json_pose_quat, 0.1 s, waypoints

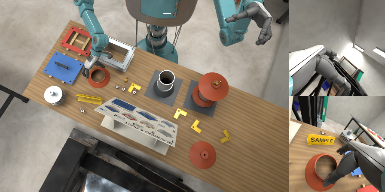R 462 -322 77, 14 11 -98, 67 -74 1, 96, tips 15 -12 123, 21 104 125, 4 106 125. L 473 290 687, 73 -67 13, -63 -73 -25, 96, tips 15 12 123, 21 -106 124, 4 -106 125. Base. Camera 899 43 1251, -27 -4 -96, -16 99 1
{"right": {"position": [0.462, -0.322, 0.077], "rotation": [0.027, -0.929, -0.360, -0.085], "gripper": 0.096, "thumb": [0.015, -0.012, 0.123], "index": [0.021, 0.104, 0.125], "middle": [0.004, 0.106, 0.125]}, "left": {"position": [0.473, 0.290, 0.687], "rotation": [0.182, 0.578, -0.316, 0.730], "gripper": 0.096, "thumb": [0.015, 0.012, 0.123], "index": [0.021, -0.106, 0.124], "middle": [0.004, -0.106, 0.125]}, "base": [0.000, 0.000, 0.000]}

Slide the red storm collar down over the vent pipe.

{"right": {"position": [0.466, -0.318, 0.059], "rotation": [0.028, -0.929, -0.360, -0.086], "index": [0.021, 0.106, 0.124], "middle": [0.004, 0.107, 0.125]}, "left": {"rotation": [0.182, 0.579, -0.316, 0.730]}, "base": [0.000, 0.001, 0.000]}
